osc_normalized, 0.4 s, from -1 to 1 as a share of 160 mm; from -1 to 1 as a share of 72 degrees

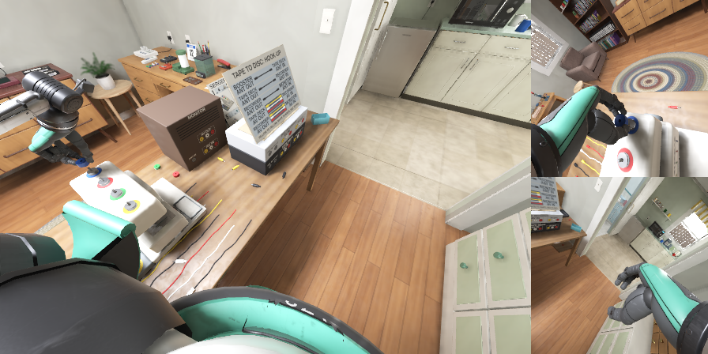R 314 -398 544, 14 0 -99, 99 0 14, 44, tips 16 17 125, 24 76 125, 6 76 125, -10 40 66, -21 39 59. L 254 662 288, -3 1 -100, 39 -92 -2, 19, tips 15 -27 124, 24 -59 125, 6 -64 125, -10 -43 56, -22 -42 51. Base. Head 20 48. Camera 94 27 644, 59 23 -77, 34 -94 -2

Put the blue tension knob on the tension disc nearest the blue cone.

[0.000, 0.000, 0.000, 0.000, 0.000, 0.000, 0.08, 0.000, 0.000, 0.000, 0.000, 0.000, 0.000, 0.000, 0.000, 0.000, 0.000, 0.000, 0.000, 0.000, 0.000, 0.000, 0.003, -0.001, -0.026, 0.000, 0.000, 0.000, 0.92, 0.000, 0.000, 0.000, 0.000, 0.000, 0.000, 0.000, 0.000, 0.000, 0.000, 0.000, 0.000, 0.000, 0.000, 0.000, 0.000, 0.000, 0.000, 0.000, 0.000]
